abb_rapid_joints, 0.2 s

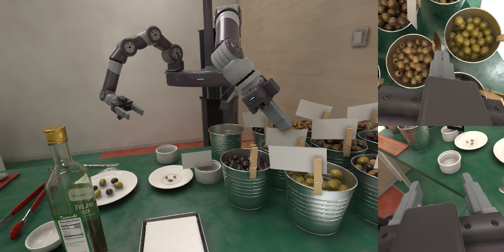R joints 17 51 48 57 -112 -78 24, 467 -100 168, 2 94 -34, 100 -3 -1, 68. L joints 26 71 0 53 134 -60 -88, 513 567 211, -21 59 -78, 98 12 -17, 0. Torso joints 765. Camera 1052 690 376, -75 -60 -29, -61 79 -7
T_ROB_R: MoveAbsJ [16.9,51.4,47.7,56.8,-112.1,-78.0,24.4], vmax, fine, tool0;
T_ROB_R: g_MoveTo 68.0;
T_ROB_L: MoveAbsJ [26.4,71.1,-0.4,53.3,134.3,-60.1,-87.5], vmax, fine, tool0;
T_ROB_L: g_MoveTo 0.0;
Set_torso [765.0];

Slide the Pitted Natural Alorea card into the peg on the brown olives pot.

T_ROB_L: MoveAbsJ [26.4,70.8,0.2,54.1,133.9,-58.8,-86.8], vmax, fine, tool0;
